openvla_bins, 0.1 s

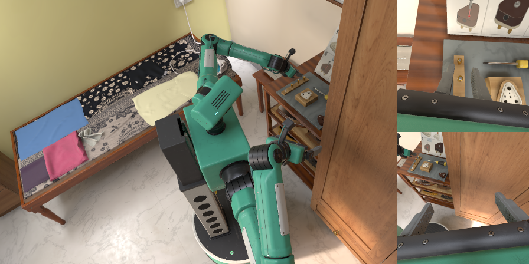R 324 36 953, 69 -16 70, 71 29 -64, 110. L 570 -336 1706, 79 13 60, 35 71 -61, 30. Base. Camera 1391, -23 -58 -78

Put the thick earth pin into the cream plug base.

128 128 128 128 128 128 255 128 129 129 128 128 128 60 128 128 128
